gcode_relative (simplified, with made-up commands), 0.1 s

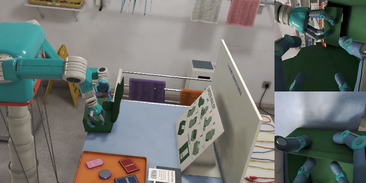R 444 -116 57, 29 11 -95, -63 77 -10, 49, tips 0 -30 122, 35 0 123, 0 32 120, -19 0 117. L 456 54 116, 2 -99 -15, -70 10 -71, 78, tips 0 46 123, 46 0 123, 0 -46 123, -45 0 123. Base. Camera 481 -1591 1087, 9 87 -49, 99 -5 9

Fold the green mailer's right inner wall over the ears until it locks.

T1 G91 G1 X0.0 Y0.0 Z0.0 A0.0 B0.0 C0.0 S57.1
T1 M100 (thumb) 0.0 -2.6 -0.1
T1 M100 (index) 2.0 0.0 0.1
T1 M100 (middle) 0.0 1.6 -0.2
T1 M100 (ring) -3.4 0.0 0.0
T2 G91 G1 X0.0 Y0.0 Z0.0 A0.0 B0.0 C0.0 S78.5
